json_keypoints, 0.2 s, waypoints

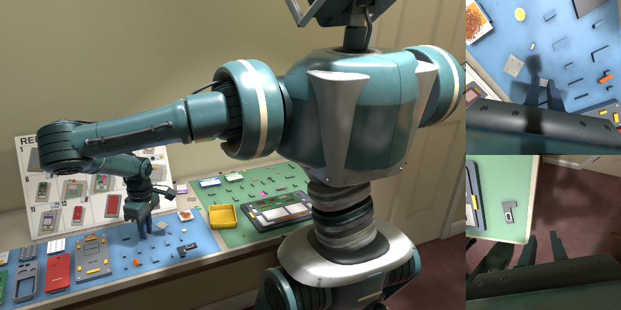R 270 -307 81, 0 0 -100, 40 -92 0, 27. L 336 389 14, 0 0 -100, -77 64 0, 15. Base. Camera -518 461 656, 84 -34 -44, -37 -93 0
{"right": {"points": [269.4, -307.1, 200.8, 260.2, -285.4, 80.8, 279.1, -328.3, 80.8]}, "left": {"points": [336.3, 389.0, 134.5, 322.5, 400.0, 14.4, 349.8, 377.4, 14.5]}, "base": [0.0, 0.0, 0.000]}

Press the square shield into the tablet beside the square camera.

{"right": {"points": [269.4, -307.1, 200.9, 260.3, -285.4, 80.9, 279.1, -328.3, 80.8]}, "left": {"points": [336.5, 379.9, 152.1, 328.7, 386.0, 32.1, 344.2, 373.3, 32.1]}, "base": [0.0, -0.2, 0.000]}
